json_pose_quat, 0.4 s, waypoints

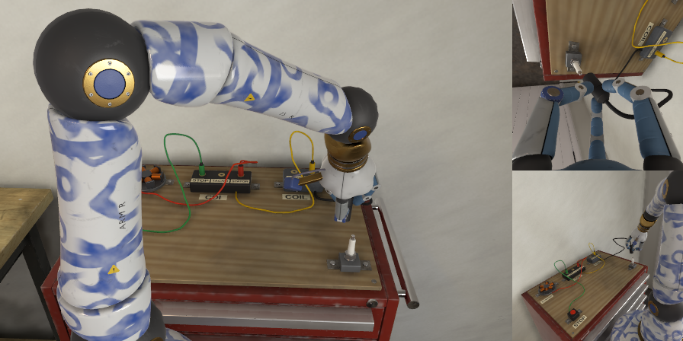R 359 -319 157, 45 -14 -88, 84 -26 47, 18, tips 0 -15 145, 16 8 146, -17 8 146. Base. Camera -283 -184 620, 85 4 -53, 4 -100 0
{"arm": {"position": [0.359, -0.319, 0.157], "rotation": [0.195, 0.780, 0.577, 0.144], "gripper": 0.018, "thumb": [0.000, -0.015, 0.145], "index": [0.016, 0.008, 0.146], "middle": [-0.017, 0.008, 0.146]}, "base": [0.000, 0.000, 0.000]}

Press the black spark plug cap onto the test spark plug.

{"arm": {"position": [0.353, -0.341, 0.140], "rotation": [0.246, 0.769, 0.562, 0.180], "gripper": 0.003, "thumb": [0.000, -0.009, 0.142], "index": [-0.002, 0.003, 0.137], "middle": [0.001, 0.002, 0.137]}}
